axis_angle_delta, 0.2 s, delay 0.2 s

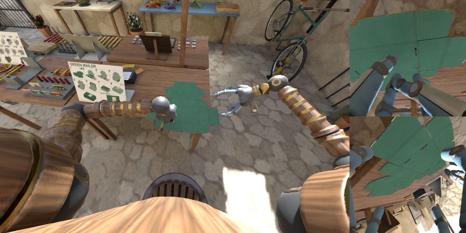R 651 -265 946, 10 69 -72, -4 72 69, 168, tips 0 -95 179, 92 0 179, 0 93 179, -93 0 179. L 557 93 888, 45 -3 -89, -52 80 -29, 0, tips 0 -27 161, 32 -5 189, -1 -35 190, -32 -3 189. Base. Camera 107 6 1541, 56 6 -83, 10 -99 0

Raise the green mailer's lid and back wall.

right position: 1.2 -2.2 0.7; rotation: 0.98 0.20 0.10 16.8; gripper: 15.5; thumb: 0.0 0.6 0.0; index: -0.7 0.0 0.0; middle: 0.0 -0.8 0.0; ring: 0.6 0.0 0.0
left position: -1.3 -2.2 -0.9; rotation: -0.65 -0.32 0.69 11.7; thumb: 0.0 -0.1 -0.1; index: 0.0 0.0 0.0; middle: 0.0 0.2 0.0; ring: 0.0 0.0 0.0
base: 0.0 0.0 0.0
